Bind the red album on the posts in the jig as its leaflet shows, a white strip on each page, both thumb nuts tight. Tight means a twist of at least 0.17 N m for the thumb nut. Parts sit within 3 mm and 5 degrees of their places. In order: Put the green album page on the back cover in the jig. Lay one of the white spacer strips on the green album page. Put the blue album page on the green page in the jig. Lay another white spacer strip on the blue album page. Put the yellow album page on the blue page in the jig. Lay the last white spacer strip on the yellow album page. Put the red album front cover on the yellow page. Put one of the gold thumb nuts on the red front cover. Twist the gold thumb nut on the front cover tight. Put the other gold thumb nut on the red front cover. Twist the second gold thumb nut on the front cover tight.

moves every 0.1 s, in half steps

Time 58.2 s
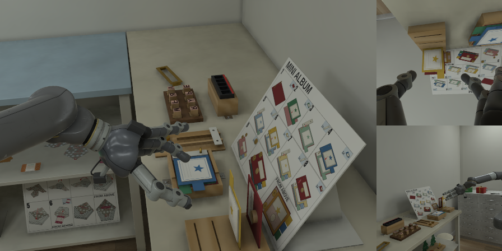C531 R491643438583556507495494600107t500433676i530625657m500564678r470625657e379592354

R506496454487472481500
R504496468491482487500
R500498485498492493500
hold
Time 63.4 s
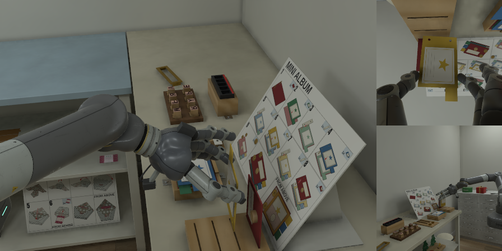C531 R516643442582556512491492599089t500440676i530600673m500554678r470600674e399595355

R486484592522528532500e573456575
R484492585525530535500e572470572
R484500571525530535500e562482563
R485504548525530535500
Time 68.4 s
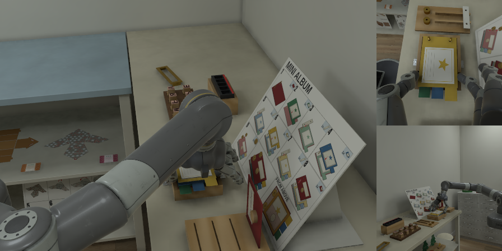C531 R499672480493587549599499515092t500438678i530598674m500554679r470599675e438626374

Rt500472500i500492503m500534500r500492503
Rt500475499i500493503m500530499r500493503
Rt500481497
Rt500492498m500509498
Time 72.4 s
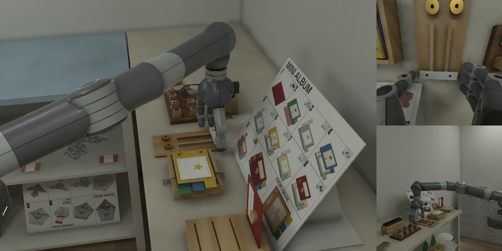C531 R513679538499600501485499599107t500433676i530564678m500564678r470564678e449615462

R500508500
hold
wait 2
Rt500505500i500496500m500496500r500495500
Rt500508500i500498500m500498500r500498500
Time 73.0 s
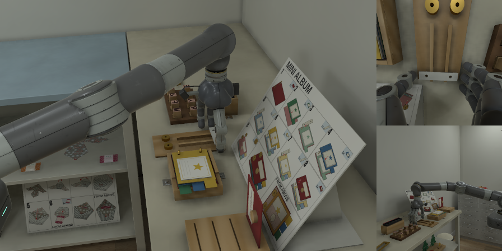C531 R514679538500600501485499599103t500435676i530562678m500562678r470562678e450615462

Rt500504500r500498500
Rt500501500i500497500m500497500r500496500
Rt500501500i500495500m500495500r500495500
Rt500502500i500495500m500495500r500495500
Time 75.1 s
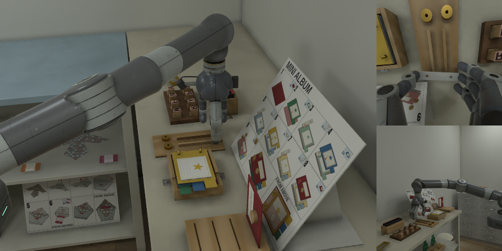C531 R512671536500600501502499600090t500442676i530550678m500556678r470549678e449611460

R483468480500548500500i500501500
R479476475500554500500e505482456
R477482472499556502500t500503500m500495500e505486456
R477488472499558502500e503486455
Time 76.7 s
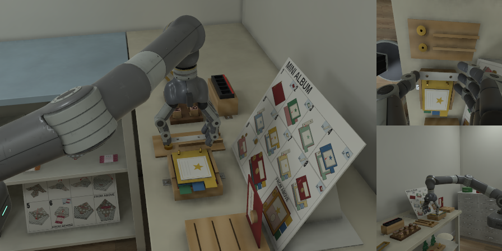C531 R494666514501600500599499516090t500442676i530551678m500555678r470550678e449601426

Rt500502500
R499500497
R500500487e501508484
R501500475
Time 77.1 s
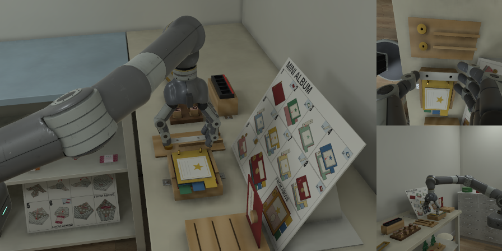C531 R494666512501600500599499516090t500441676i530551678m500555678r470550678e450602425

R503502470502500501500t500503500
R504502472
R503504476500500500500
R503504482
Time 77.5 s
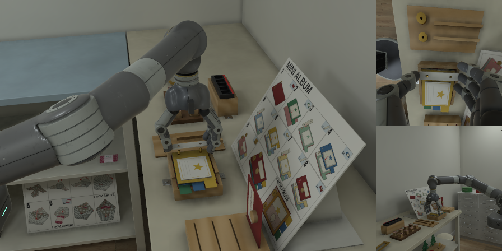C531 R495667507501600500599499516090t500441676i530551678m500555678r470550678e449602419

R501504490
R502506494
R501508498
R500510500
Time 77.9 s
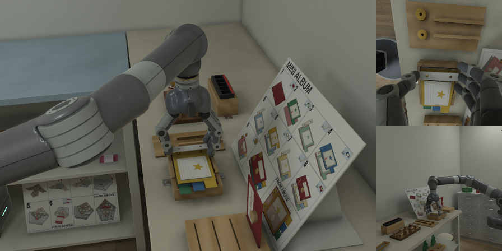C531 R495669506501600500599499516090t500441676i530551678m500555678r470550678e449602418

R500510500
R500510500
hold
hold
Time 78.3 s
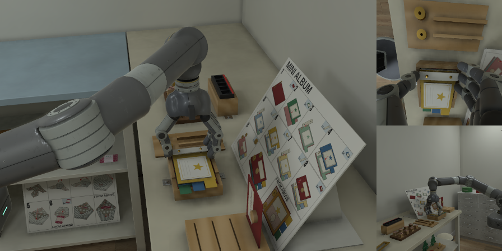C531 R495670506501600500599499516090t500441676i530551678m500555678r470550678e449603418

R498500499
R500502500
hold
Rr500499500
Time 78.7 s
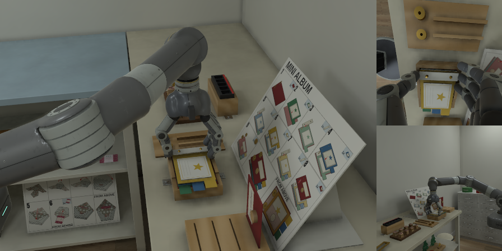C531 R495670506501600500599499516090t500441676i530551678m500555678r470550678e449603418

hold
hold
hold
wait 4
Rt500501501i500504501m500497501r500503501
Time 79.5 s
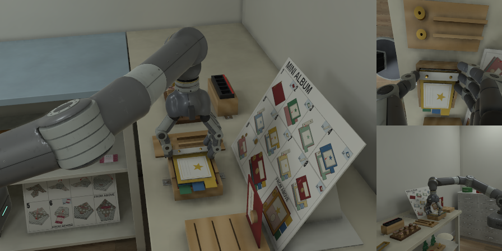C531 R495670506501600500599499516090t500441676i530551678m500555678r470550678e449603418

Rt500492503i500517501m500506502r500518502
Rt500478503i500543497m500516502r500551494
Rt500471500i500556488m500530500r500559486
Rt500474498i500549483m500529498r500546484
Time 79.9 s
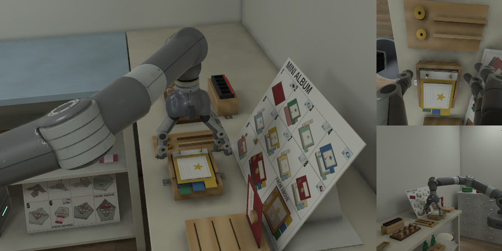C531 R495671506501600500599499516136t500419678i530600673m500578680r470603671e449603418

Rt500487498i500527486r500528485
Rt500494499i500516489r500515489
Rt500495498i500510492r500509492
Rt500497499
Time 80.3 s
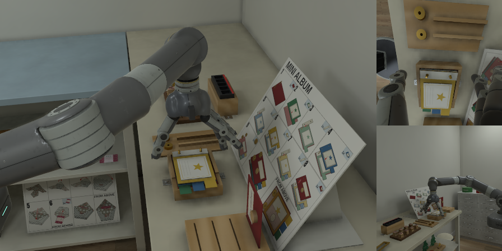C531 R495671506501600500599499516152t500408676i530623658m500590678r470623658e449603418

R500488494t500507499m500492500
R500468485499496497500t500512500m500488500
R502452473495490494500m500489500r500501500e483470486
R502450461491482489500t500509499m500490499e477462480
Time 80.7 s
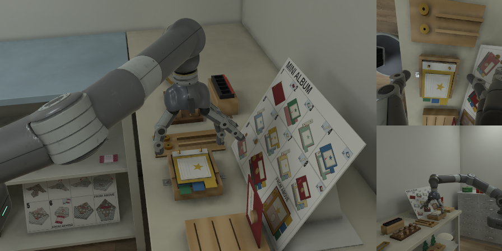C531 R496663501505600498598496521135t500419676i530625657m500578679r470626656e447599416

R504456447486474483500t500508499m500489499e470454470
R506464435484468478500t500507500m500496500
R505470428482464476500t500506500m500495500
R504474426480462475500t500496500m500496500
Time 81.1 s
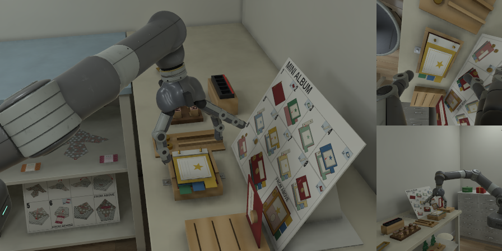C531 R497655487523597490587484547119t500427676i530625657m500569678r470625657e439589406

R504476426480462475500t500499501i500497502m500490501r500497503e451464441
R506478426481460473500t500503499i500500499m500499500r500499500e449472436
R510482426481460473500i500501499e445476435
R514484429481462473500t500502500m500503500r500502498e445484435
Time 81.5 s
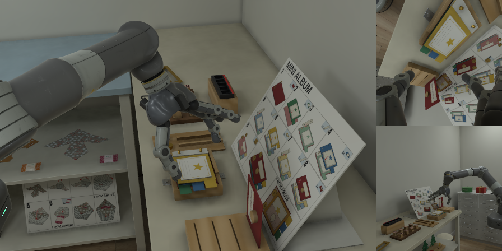C531 R499651470546588487564477573114t500428676i530625657m500566678r470623658e427582392

R519488433480462475500t500502500i500499501m500496500r500500501e447492435
R523492434479462475500t500502500i500500501m500501500r500501500e447500433
R525494434481462473500e446508431
R526496435481460473500e445516427
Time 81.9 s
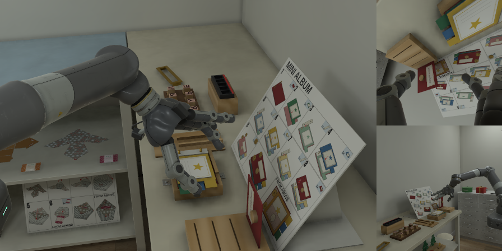C531 R505649456566575492535480592113t500430676i530625657m500567678r470624657e415582377

R526496435481460473500e443526426
R526496437481462473500i500501499e440534425
R526498437481462473500
R525498439483464474500
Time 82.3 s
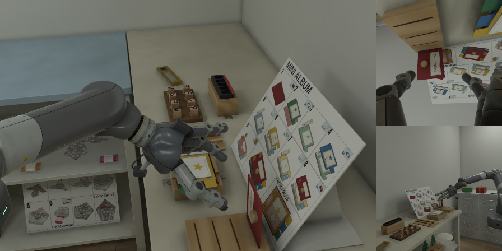C531 R511648442580560504502491600113t500430676i530623658m500567678r470625657e402589361

R522498444486468477500
R518496455487472481500
R513498471491482487500
R506500487498492493500
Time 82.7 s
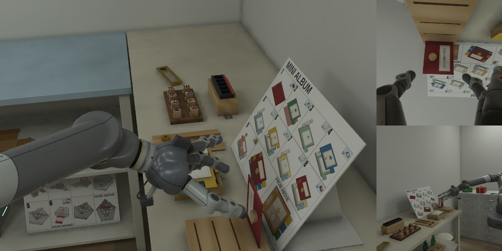C531 R515647434585551514484499599113t500430676i530623658m500567678r470624657e392598351

hold
R500500500
hold
R506508500
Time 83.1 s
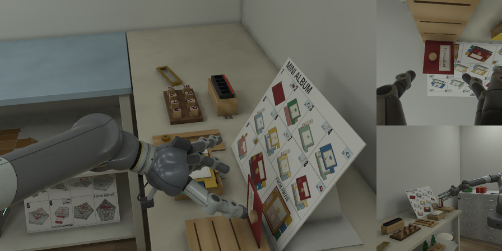C531 R515647434585550515484499599113t500430676i530623658m500567678r470625657e391599350

R518522502
R530534505e537522503
R534540506e542528505
R534540506e540528506
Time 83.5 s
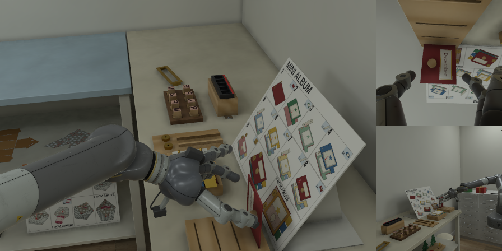C531 R521655435585551514484499599113t500430676i530623658m500567678r470624657e398603351

R532536506e536526507
R526528504e528522504
R518522503e520516504
R510512501e510510501
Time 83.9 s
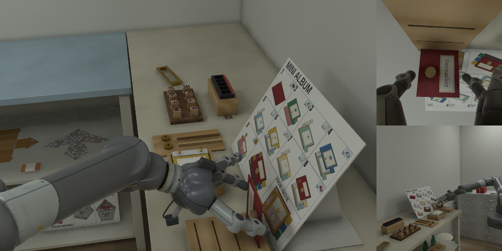C531 R526661436585551515484499599113t500430676i530623658m500567678r470624657e404607352

Re504504501
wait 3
Rt500504500m500497500
Rt500511500m500489500
Rt500503500i500500499m500496500r500499501
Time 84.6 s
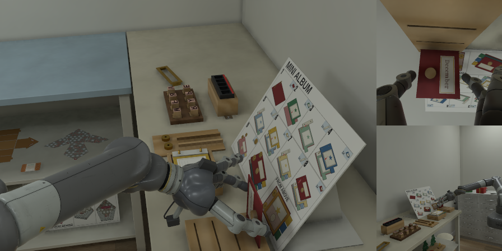C531 R527661436585550514484499599106t500434676i530623658m500564678r470625657e405608352

Ri500501499r500500499
Rt500499500i500502498m500496500
Rt500502500m500496500
Rt500504500m500496500r500503497
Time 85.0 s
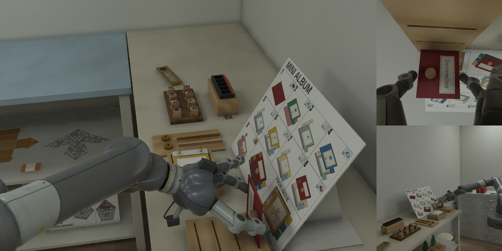C531 R527661436585550514484499599100t500435676i530621660m500559678r470620661e405608352

Rt500505500m500498500
Rt500501500
Rt500502500i500502498m500495500r500504497
Rt500505500i500499501m500490500r500499500
Ri500494505r500495504
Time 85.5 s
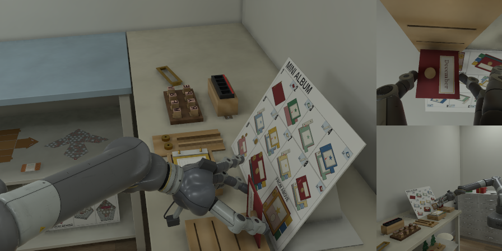C531 R527661436585550514484499599096t500437676i530621661m500557678r470621660e405608352

Rt500507500i500492506m500490500r500492506
Rt500507500i500491507r500492506
Ri500493505r500492506
Ri500494504r500492505
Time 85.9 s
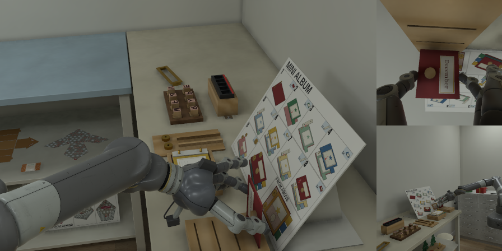C531 R527661436585550514484499599095t500438676i530612668m500557678r470612667e405608352

Ri500497502r500492505
Ri500496502r500493504
R500492500i500496502r500492504
R500482500
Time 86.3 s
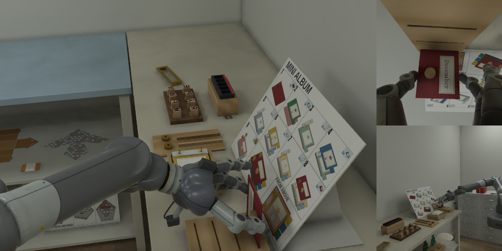C531 R527660436585550515484499599095t500438676i530606671m500557678r470603673e404607352

R500470500i500495503r500494503
R499462502i500495503r500494503e492478506
R498458506499502502500e495476509
R498460512503504505500e502472515
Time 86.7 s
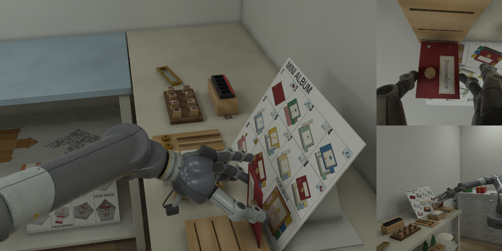C531 R526653436585551514484499599095t500438676i530600674m500557678r470596676e403603353

R496462532507508511500
R494466553512514516500
R490472579518522524500
R486482592522528532500e565460575
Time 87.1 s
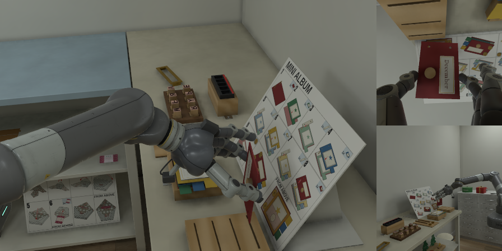C531 R525646447579560510496488599095t500438676i530600675m500557678r470594677e409594362

R482490591523530534500e565472575
R480498578525530535500e556482568
R476502557526532537500e544492553
R472508542526532537500e536502538
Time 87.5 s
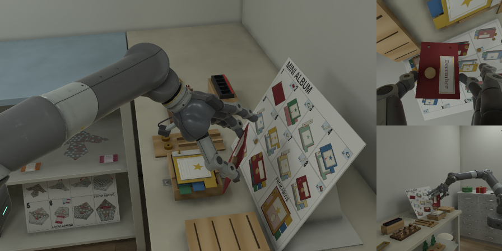C531 R520645464563577506524472593095t500438676i530600675m500557678r470595677e422589377

R472512529527530535500e530510524
R473514521527530535500e526516517
R473514519526530537500e526522512
R473514521526530537500e524526510
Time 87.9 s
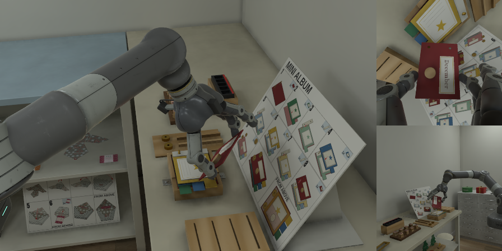C531 R513648470542590511553466577095t500438676i530600675m500557678r470595677e428593381

R473516519527530535500e522528505
R472518516525530535500e521534498
R475522513524532537500
R477526512526532537500
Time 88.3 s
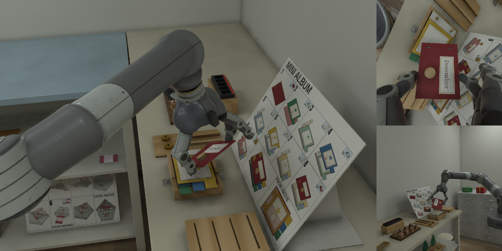C531 R507652474520595522579471555095t500438676i530600675m500557678r470595677e433600381

R481530509527530535500
R481534507527530535500
R482536505527530535500
R482534503525528533500e505570470
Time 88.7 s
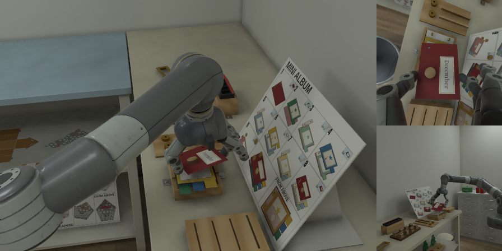C531 R502660476502592538595486529095t500438676i530600675m500557678r470595677e436612377

R485528502521524527500e502564473
R489522503516518522500e502550482
R494512505509510511500
hold
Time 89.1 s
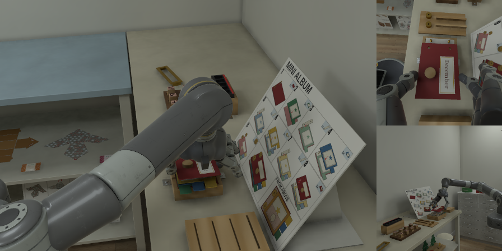C531 R500664477494587550599499515095t500438676i530600675m500557678r470595677e436622373

hold
R498502512
R497506524
R496506528
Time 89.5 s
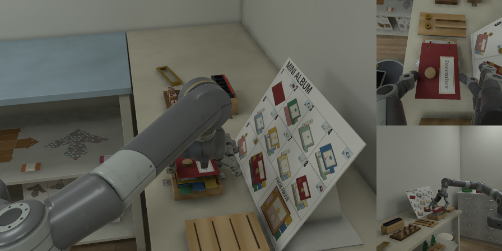C531 R499665480494587550599499515095t500438676i530600675m500557678r470595677e437622374

R496504526
R496502520
R497504516
R499504510
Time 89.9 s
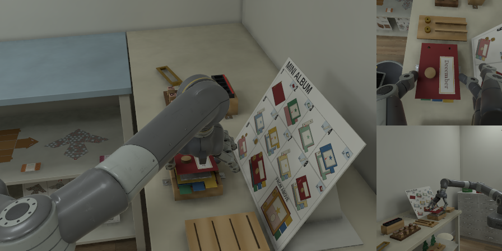C531 R499666484494587550599499515095t500438676i530600675m500557678r470595677e439622376

R500504506
R499506502
R498508499
R500510500e503514499
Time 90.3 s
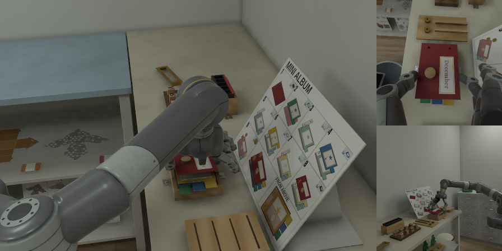C531 R498667485494587550599499515095t500438676i530600675m500557678r470595677e439623377

R500512500
R500512500
R500510500
R499508502499500502500
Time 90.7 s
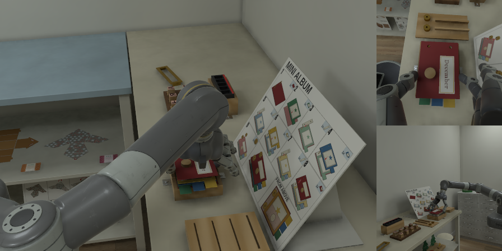C531 R499670485494587550599499515095t500438676i530600675m500557678r470595677e439625376

R499508502
R500506500
hold
hold
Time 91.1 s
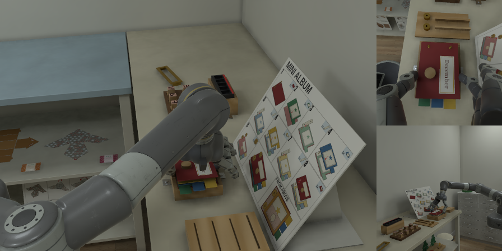C531 R499671485493587550599500515095t500438676i530600675m500557678r470595677e440626377

R500502500
hold
hold
Rt500505500m500492499
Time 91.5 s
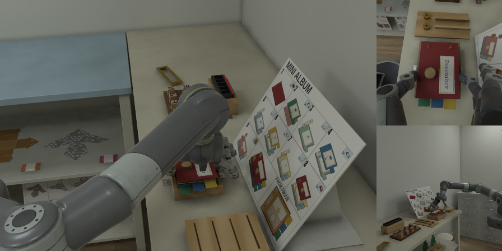C531 R499671485493587549599500515095t500438676i530600675m500557678r470595677e440626377

Rt500502500m500497500
Rt500499500m500501500
Rt500497500m500502500
Rt500497500m500503500
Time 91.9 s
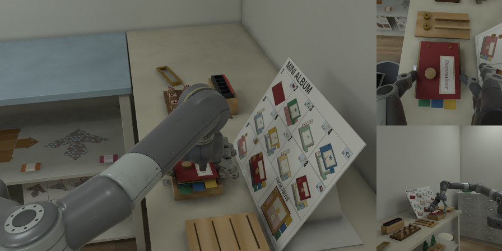C531 R499671485493587549599500515099t500437676i530600675m500559678r470595677e440626377

Rt500496500m500504500
Rt500494500i500512493m500507500r500515492
Rt500496500i500515491r500522487
Ri500513491r500522486
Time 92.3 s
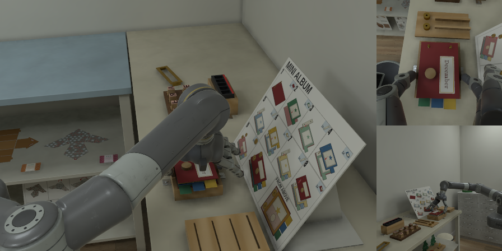C531 R499671485493587549599500515110t500432676i530612668m500566678r470610668e440626377

Ri500507494r500515489
R500498500i500505496r500510492
R500496500i500508494
R499488502i500515488r500504497
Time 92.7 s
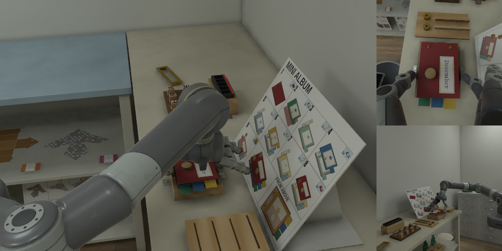C531 R499671485493587550599500515111t500431676i530616665m500566678r470623658e440625377

R498464508i500511490r500502498
R496444513i500505496r500501499
R497458510i500504496e503482511
hold
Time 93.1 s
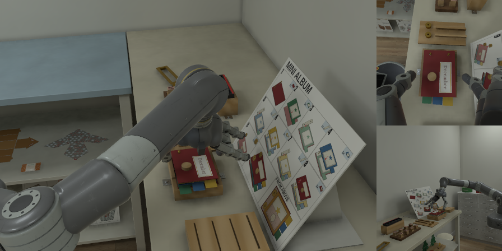C531 R498662487493587549599500515111t500432676i530623659m500566678r470621660e440621379

Ri500502498r500505496
Ri500501499
R499500502501496498500t500504500m500496500r500503497
R497498510499484497500t500512500m500488500
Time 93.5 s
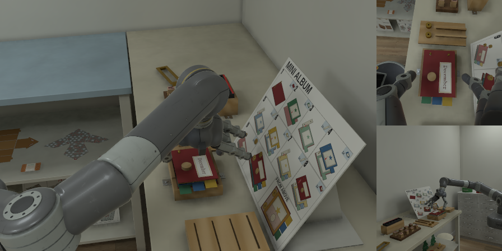C531 R498662487492587549598499517107t500433676i530625657m500564678r470625657e440621379

R493496517495470494500m500488500
R490496526492456491500t500509500m500488500
R487494529490446491500t500505500m500488498e525470562
R486494533491440489500t500504500m500488493e526468571
